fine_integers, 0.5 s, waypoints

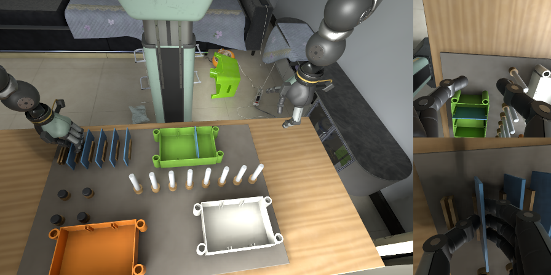R 346 -342 817, -1 12 -99, -1 99 12, 2, tips 0 -10 146, 23 9 147, 0 9 147, -23 8 147. L 397 341 985, 0 0 -100, 100 -1 0, 38, tips 0 29 145, 23 -103 129, 0 -27 147, -23 -103 129. Base. Camera 778 10 1458, -55 14 -82, 12 99 9
34646,-34232,81652,136,-31275,-1922,177,0,-1039,14554,2303,858,14714,0,909,14658,-2303,840,14701,39682,34107,98511,-22305,-22102,-79,3753,0,2863,14494,2303,-10251,12923,0,-2660,14682,-2303,-10250,12924,0,0,0

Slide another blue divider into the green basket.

34646,-34232,82252,15,-31311,-2135,0,0,690,13699,2303,-121,14340,0,101,14321,-2303,-46,14313,39724,34186,98488,-22318,-22107,90,3792,0,2855,14502,2303,-10299,12869,0,-2672,14707,-2303,-10299,12869,-14,-30,0
